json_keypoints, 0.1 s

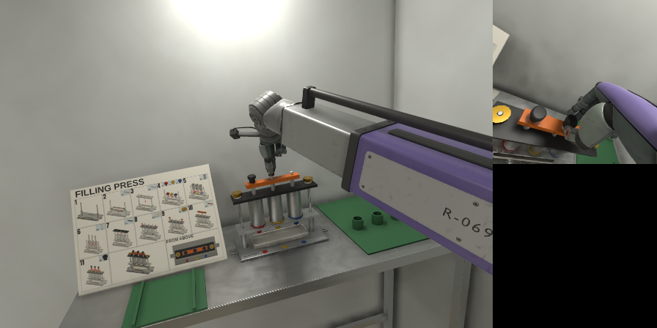R 753 197 1111, 12 -3 -99, 96 -26 12, 17, tips 15 30 122, 24 62 123, 6 62 123, -8 28 64, -17 31 56. Base. Camera 8 356 1366, 95 -12 -29, -16 -98 -14
{"arm": {"points": [738.5, 200.8, 1229.7, 735.2, 201.8, 1108.3, 770.6, 192.2, 1112.9], "thumb": [15.1, 30.2, 122.2], "index": [23.7, 62.0, 122.8], "middle": [5.5, 62.4, 122.7], "ring": [-7.9, 28.5, 64.0], "little": [-17.3, 31.1, 56.4]}, "base": [0.0, 0.0, 0.000]}

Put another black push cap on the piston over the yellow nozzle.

{"arm": {"points": [737.8, 200.8, 1223.5, 741.8, 199.8, 1103.1, 762.9, 194.2, 1105.8], "thumb": [16.2, 41.9, 118.8], "index": [23.0, 57.2, 121.7], "middle": [5.5, 56.8, 120.7], "ring": [-8.1, 28.4, 63.3], "little": [-16.8, 31.3, 57.2]}, "base": [-0.1, -0.1, 0.000]}
